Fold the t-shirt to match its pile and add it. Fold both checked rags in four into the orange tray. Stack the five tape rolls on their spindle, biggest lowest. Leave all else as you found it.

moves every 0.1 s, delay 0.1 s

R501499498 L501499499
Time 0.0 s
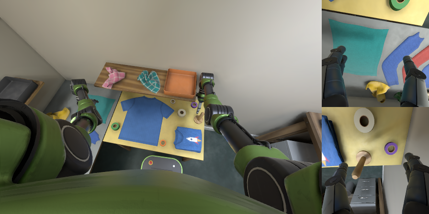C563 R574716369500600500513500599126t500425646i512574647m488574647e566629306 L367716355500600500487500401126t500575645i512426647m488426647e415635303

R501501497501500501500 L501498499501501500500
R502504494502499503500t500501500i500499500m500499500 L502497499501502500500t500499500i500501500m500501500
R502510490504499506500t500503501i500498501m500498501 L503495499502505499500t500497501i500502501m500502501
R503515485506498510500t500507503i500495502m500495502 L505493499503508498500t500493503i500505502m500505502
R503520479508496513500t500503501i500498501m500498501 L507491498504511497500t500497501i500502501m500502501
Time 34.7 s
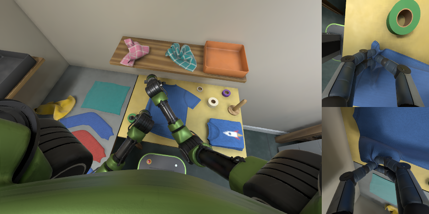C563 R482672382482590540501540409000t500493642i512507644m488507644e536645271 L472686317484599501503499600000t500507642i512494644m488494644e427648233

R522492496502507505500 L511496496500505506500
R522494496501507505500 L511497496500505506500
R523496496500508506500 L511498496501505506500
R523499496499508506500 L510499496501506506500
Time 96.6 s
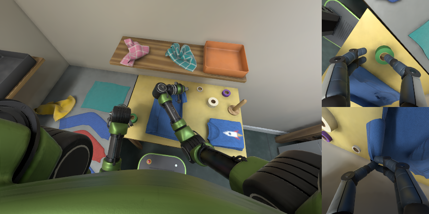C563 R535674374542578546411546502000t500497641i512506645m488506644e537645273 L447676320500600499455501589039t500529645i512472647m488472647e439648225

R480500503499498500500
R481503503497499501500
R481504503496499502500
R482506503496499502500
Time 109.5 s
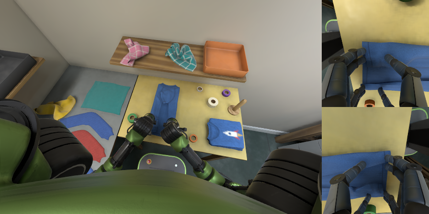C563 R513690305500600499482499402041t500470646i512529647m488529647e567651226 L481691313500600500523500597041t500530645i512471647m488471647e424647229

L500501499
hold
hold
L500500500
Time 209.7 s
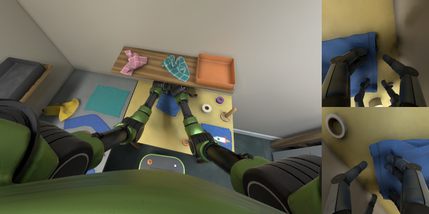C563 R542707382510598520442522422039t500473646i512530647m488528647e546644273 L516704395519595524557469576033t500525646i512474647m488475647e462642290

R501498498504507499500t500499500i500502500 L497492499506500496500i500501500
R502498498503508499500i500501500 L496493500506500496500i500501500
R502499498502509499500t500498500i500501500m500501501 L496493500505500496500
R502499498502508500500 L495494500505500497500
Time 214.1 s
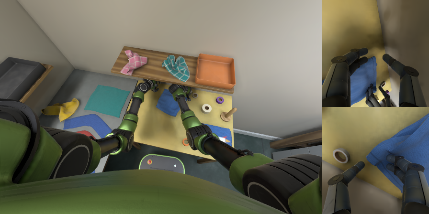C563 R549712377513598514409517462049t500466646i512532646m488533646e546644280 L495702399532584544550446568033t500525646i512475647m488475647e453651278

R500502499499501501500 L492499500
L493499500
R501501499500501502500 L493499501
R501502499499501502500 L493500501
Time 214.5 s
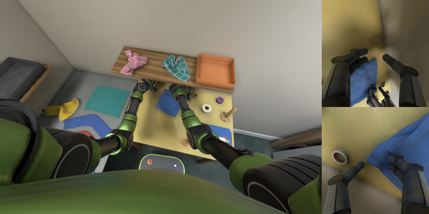C563 R549712377512599513408515463049t500466646i512532647m488533647e546643280 L493702399532584544549446568033t500525646i512475647m488475647e452652278

R501502499499501502500 L493500501
R501502499 L493500500
R501503499500501501500i500502500m500500499 L493500500
R501503498500501501500 L492500500500499500500
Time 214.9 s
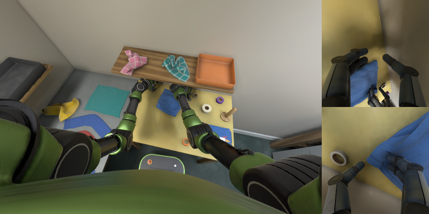C563 R549713377509599512408513464049t500466646i512532647m488533647e546643281 L490702400532584544549446568033t500525646i512475647m488475647e451651278

R501503498499501502500i500503500 L492500500
R501503499 L492500500
R501504499 L493500500
R501504499499501501500 L493501500
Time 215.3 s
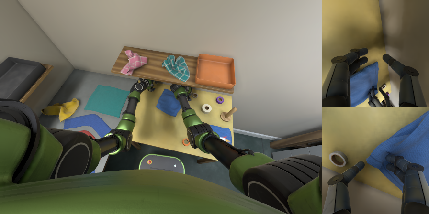C563 R549713377508599511407511464048t500466646i512531646m488532646e546643282 L488702400531584544548446569033t500525646i512475647m488475647e451652278

R501504498i500504501 L493501500
R501504498500501501500m500500501 L494500500
Ri500505502
hold
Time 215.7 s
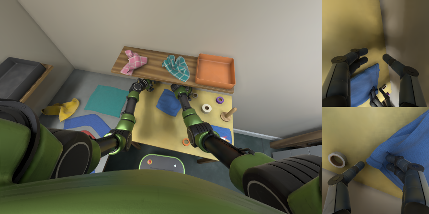C563 R549714377506599510407509465048t500466646i512531646m488532646e547643282 L485703401531584544548446569033t500525646i512475647m488475647e450652279

R501503498500500500500
Ri500505502 L500500500
R500504498
Ri500506502
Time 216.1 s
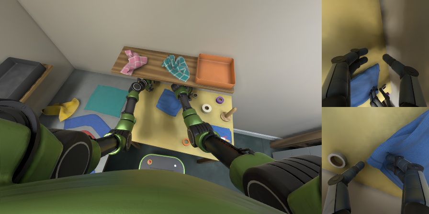C563 R549714377505599510407508465049t500466646i512531646m488533647e547643282 L485703401531584544548446569033t500525646i512475647m488475647e450651279

Rt500501500i500502501
R500504497500504499500i500501500m500499500
R500504496500508499500i500501500
R500504495500511499500t500504499i500497500m500497499
R500503495500511499500t500503500i500498501m500497500
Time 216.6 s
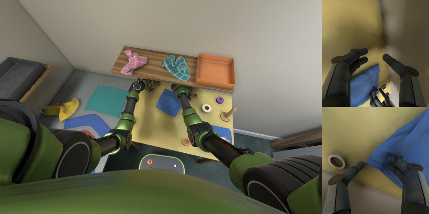C563 R549714377506599509405508470046t500467646i512530646m488532646e546642284 L485703401531584544548446569033t500525646i512475647m488475647e450651279

R499503496500509499500t500505499i500498500m500496500
R499503496t500511497i500493499m500491499
R498503497t500503500i500499501m500496500
R498503497t500503500i500499501
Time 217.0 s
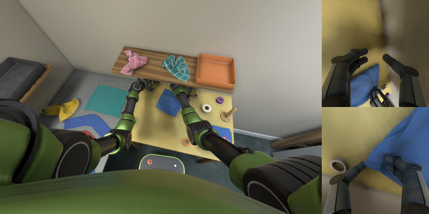C563 R549714376507599509403509478033t500475644i512524645m488527646e546641285 L485703401531584544548446569033t500525646i512475647m488475647e450651279

Rt500510498i500493499m500491499
R498503497t500520493i500486496m500485496
Rt500521492i500485496m500483496
R498502498t500516494i500487497m500485496
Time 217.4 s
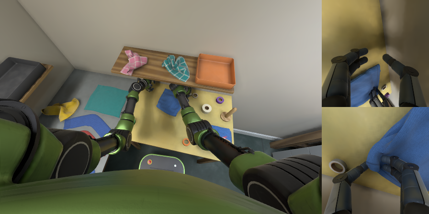C563 R548714375507599509403509479012t500487641i512515643m488517644e545641285 L485703401531584544548446569033t500525646i512475647m488475647e450652279

R498500498t500509498i500490499m500490498
R497500498t500505499i500492499m500494499
Rt500505500
R498501498
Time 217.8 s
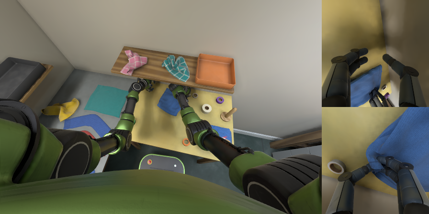C563 R547714375508599509403509479000t500493640i512510643m488509642e545641284 L485703401531584544548446569033t500525646i512475647m488475647e450651278

R497500499m500496500
R497501498t500508497i500491497m500494499
R497501498t500511495i500488496m500492497
R497501498m500491497
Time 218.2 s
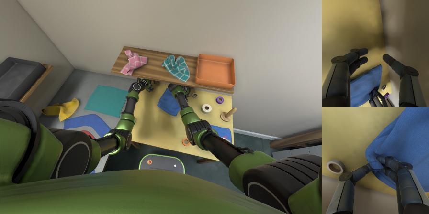C563 R546714375508599509403509479000t500494641i512510644m488508643e544641284 L485703401531584544548446569033t500525646i512475647m488475647e450651279

R497500498t500512494i500487495
R497501498m500491496
R497501498t500513494i500487495m500491496
R497501498
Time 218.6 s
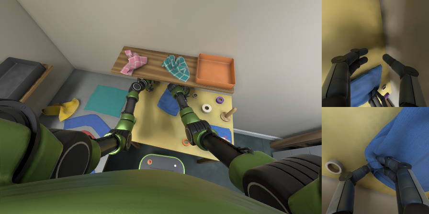C563 R545715375508599509403509479000t500494641i512509644m488507643e544641284 L485703401531584544548446569033t500525646i512475647m488475647e450651279

hold
hold
hold
hold
R500500498502499500500
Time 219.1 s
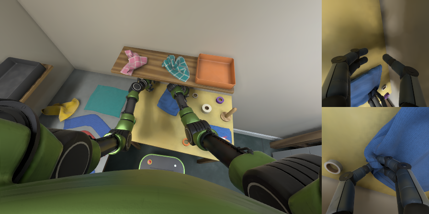C563 R544715375508599509403509479000t500494641i512509644m488507643e544641284 L485703401531584544548446569033t500525646i512475647m488475647e450651279

R499498498503498498500
R499496496505497497500
R498494496507496495500i500486494
R497492494509494494500
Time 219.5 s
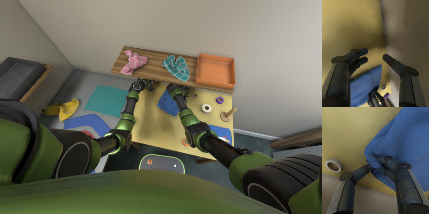C563 R544714374510599513404513477000t500494641i512509645m488507643e544643281 L485703401531584544548446569033t500525646i512475647m488475647e450651278

R496490494511493492500m500490496
R496489493512493491500
R496488493512493491500
R497489493512493491500t500514493
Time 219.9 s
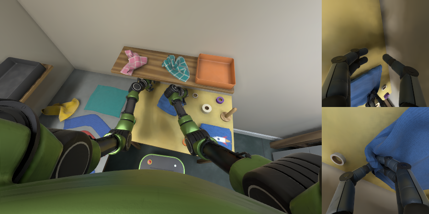C563 R543710372519594527408526471000t500494641i512509645m488507644e544647272 L485703400531584544548446569033t500525646i512475647m488475647e450651278

R497489493512493491500
R497490493511493491500
R497491495510494493500
R498493496508495494500
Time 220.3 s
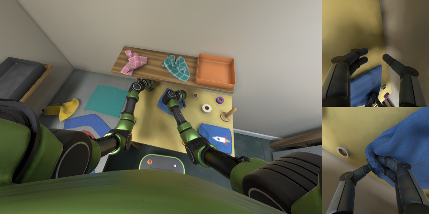C563 R542707371524589539413537469000t500494641i512509645m488507644e545650264 L485703401531584544548446569033t500525646i512475647m488475647e450651279

R499495496505497496500
R499497498503498497500
R500498498
hold
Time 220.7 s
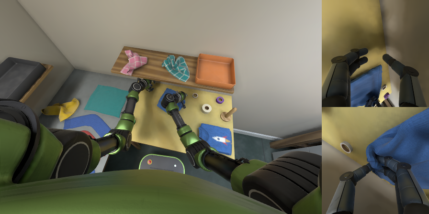C563 R542706371526586543415542468000t500494641i512509645m488507644e545651262 L485703401531584544548446569033t500525646i512475647m488475647e450651279

hold
hold
R499497498501499500500
R498495497
R496490494503497499500
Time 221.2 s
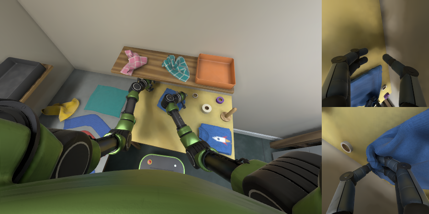C563 R541705370526586544416542468000t500494641i512509645m488507644e545652261 L485703401531584544548446569033t500525646i512475647m488475647e450651279

R494486492504497498500
R492482490505495497500
R490480488505495496500
R489478487505494496500
